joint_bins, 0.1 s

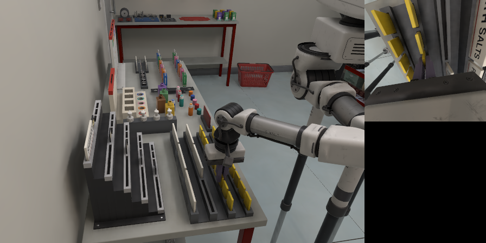R joints -100 92 101 141 97 81 36, 505 151 52, 1 -1 -100, 97 23 0, 5. Torso joints 664. Base. Camera 610 822 656, 3 -86 -52, -100 -5 3

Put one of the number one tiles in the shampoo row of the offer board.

127 131 121 129 121 130 129 0 128 128 128 128
